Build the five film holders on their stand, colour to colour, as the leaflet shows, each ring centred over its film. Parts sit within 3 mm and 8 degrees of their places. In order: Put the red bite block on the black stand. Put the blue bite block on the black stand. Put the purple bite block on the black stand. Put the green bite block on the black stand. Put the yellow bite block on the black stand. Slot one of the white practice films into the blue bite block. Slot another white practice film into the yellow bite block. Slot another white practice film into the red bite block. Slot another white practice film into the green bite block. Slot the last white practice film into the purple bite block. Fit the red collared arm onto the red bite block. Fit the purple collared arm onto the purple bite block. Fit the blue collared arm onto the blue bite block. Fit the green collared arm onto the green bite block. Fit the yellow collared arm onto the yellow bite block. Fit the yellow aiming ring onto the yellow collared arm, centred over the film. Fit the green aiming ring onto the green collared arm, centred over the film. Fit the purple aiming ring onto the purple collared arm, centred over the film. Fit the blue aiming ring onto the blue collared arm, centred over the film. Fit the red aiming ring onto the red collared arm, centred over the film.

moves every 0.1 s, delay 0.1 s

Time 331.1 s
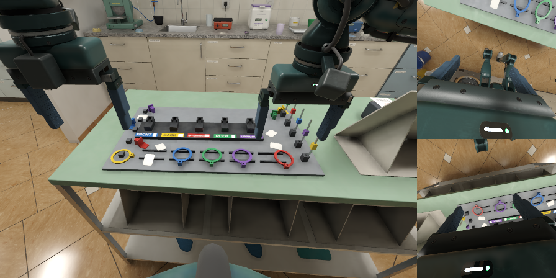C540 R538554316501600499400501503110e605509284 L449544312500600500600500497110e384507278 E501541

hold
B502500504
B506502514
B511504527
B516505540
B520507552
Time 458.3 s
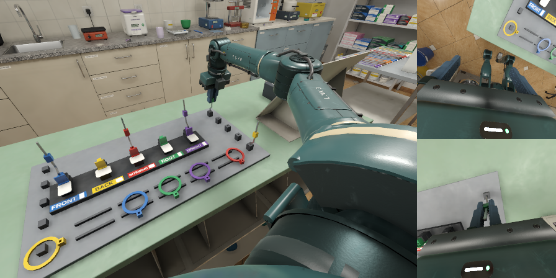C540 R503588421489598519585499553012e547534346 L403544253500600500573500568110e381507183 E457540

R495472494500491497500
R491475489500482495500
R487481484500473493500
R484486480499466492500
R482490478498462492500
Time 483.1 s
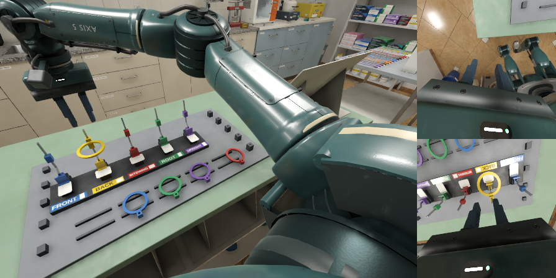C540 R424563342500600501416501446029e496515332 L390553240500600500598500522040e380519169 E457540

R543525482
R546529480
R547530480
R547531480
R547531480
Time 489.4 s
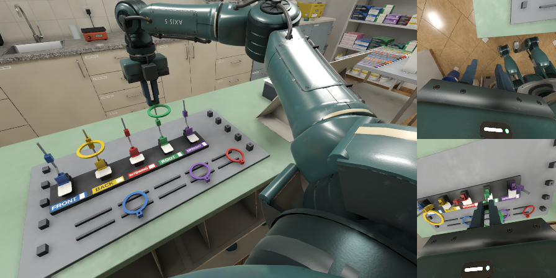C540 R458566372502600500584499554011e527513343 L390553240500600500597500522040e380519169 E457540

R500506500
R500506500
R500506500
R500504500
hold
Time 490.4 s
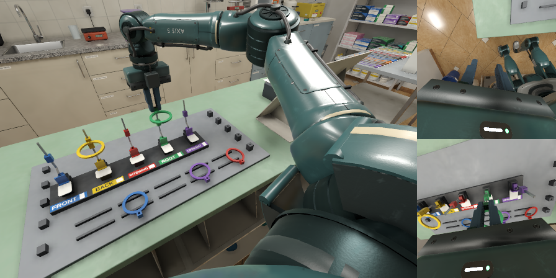C540 R459572372502600500584499554011e528516343 L390553240500600500598500522040e380519169 E457540

R500512499
R500511499
R501509499
R501507499
R500504500
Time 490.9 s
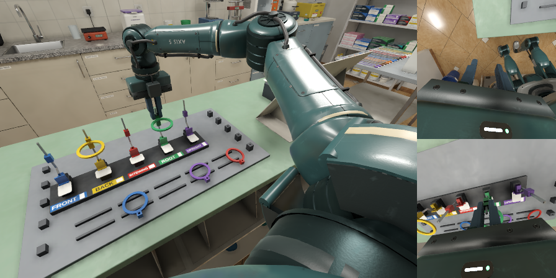C540 R459578371502600500584499554011e528518344 L390553240500600500598500522040e380519168 E457540

R500502500
hold
R500501500
hold
hold
R500501500500500500518
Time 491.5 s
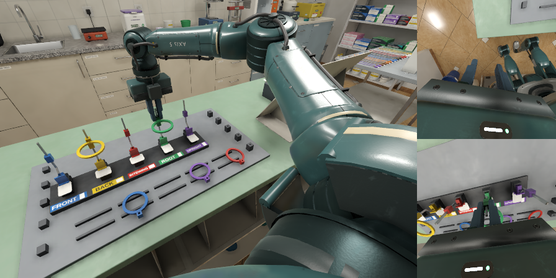C540 R459579371501600500584499554011e528518344 L390553240500600500598500522040e380519169 E457540

hold
hold
hold
R500498500
R500491500
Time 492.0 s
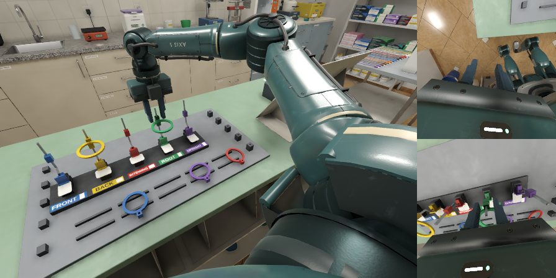C540 R459579371501600500584499554029e528518344 L390553240500600500597500522040e380519169 E457540

R500481500
R501471499
R502465498
R506471494
R513484488e516489498
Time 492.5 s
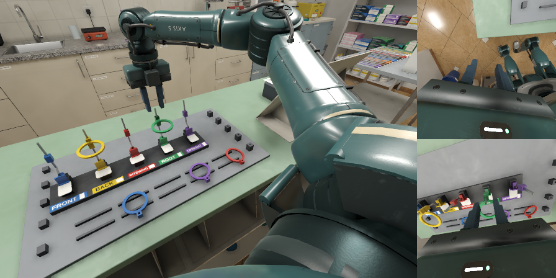C540 R459567371501600500584499554029e529514343 L390553240500600500597500522040e380519169 E457540

R522502480
R528516474
R532526470
R534532467
R535535466
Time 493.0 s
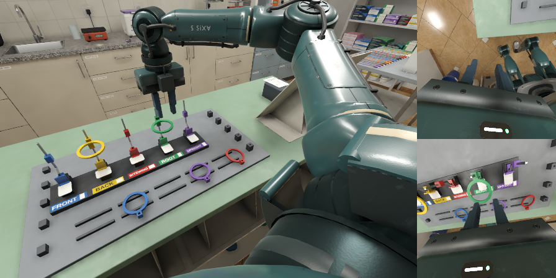C540 R473572357501600500584499554029e549516343 L390554240500600500598500522040e380519168 E457540

R536535466
R536535466500501500500e536514493
R534534467
R529531471
R524528477 L500500500
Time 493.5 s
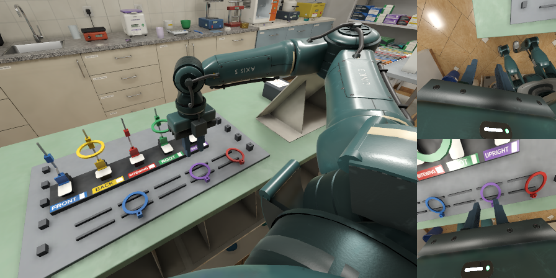C540 R491589340501600501585499553029e565523340 L390553240500600500597500522040e380519169 E457540

R515522486
R507517493
R502509498
R500503500
hold
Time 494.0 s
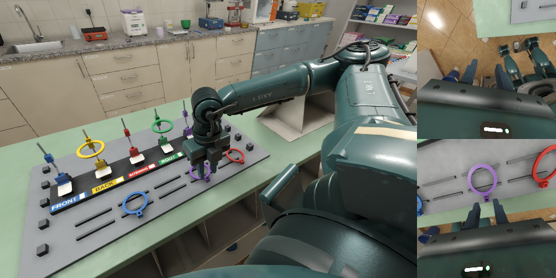C540 R498600333501600500585499553029e571528338 L390553240500600500598500522040e380519168 E457540

hold
R501505500
R501511499
R501514499
R500514500
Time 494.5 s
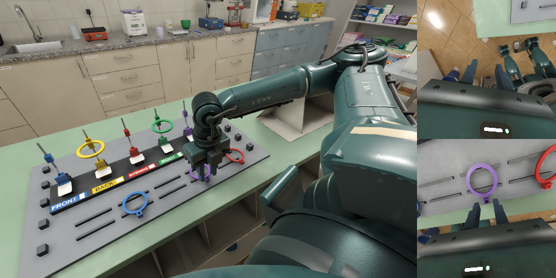C540 R499603332501600500585499553029e571529339 L390553240500600500598500522040e380519168 E457540

R500511500
R500508500
R500504500
hold
hold
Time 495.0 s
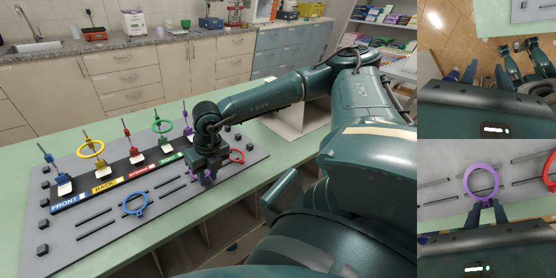C540 R499608332501600500585499553029e570530339 L390553240500600500597500522040e380519168 E457540

R500500500500500500471
hold
hold
hold
hold
hold
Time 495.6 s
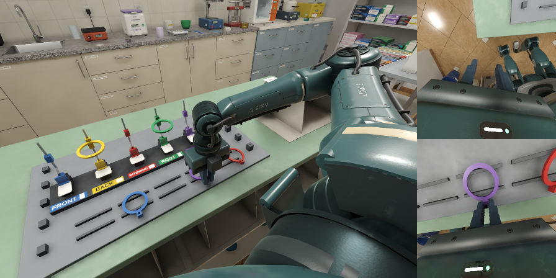C540 R499608332501600500585499553011e570530339 L390553240500600500598500522040e380519168 E457540

R500498500
R500491500
R500482500
R500471500
R500462501500499500500
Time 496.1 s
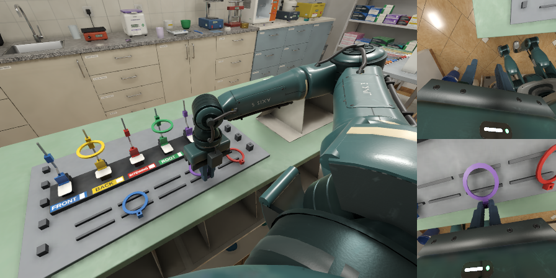C540 R499600333501600500585499553011e571529338 L390553240500600500598500522040e380519168 E457540

R499460504500492500500
R497462509500484499500
R495469515500474499500
R492476519500466500500
R491482522500462500500e492489502
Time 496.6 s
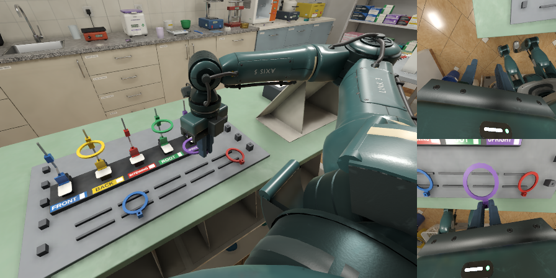C540 R497582338501600500564499576011e572525337 L390553240500600500598500522040e380519169 E457540

R491485523500460500500e490491503
R491488523500460500500e489496504
R492491524501460500500e489497504
R491492524501459500500e489497504
R491491523500459500500e487496504
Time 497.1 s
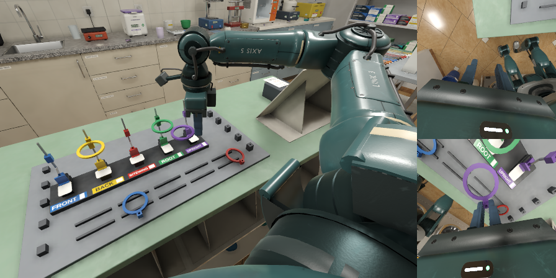C540 R491574352501600500486500599011e565522340 L390554240500600500598500522040e380519168 E457540

R491491523500459500500e489495503
R491491523501459500500
R491492523501459500500
R491492523500459500500
R492491523500460500500
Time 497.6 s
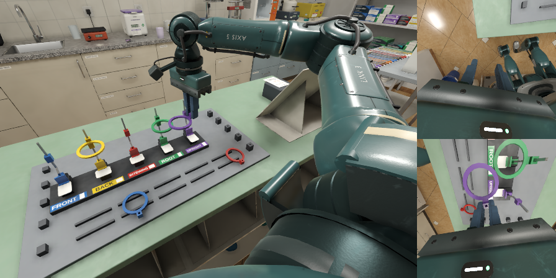C540 R487570363501600500425501566011e559520341 L390553240500600500597500522040e380519169 E457540

R492491523501460500500
R491492524501459500500e483495503
R491491524500459500500e482494502
R491491523500460500500e482496502
R492493521501462500500
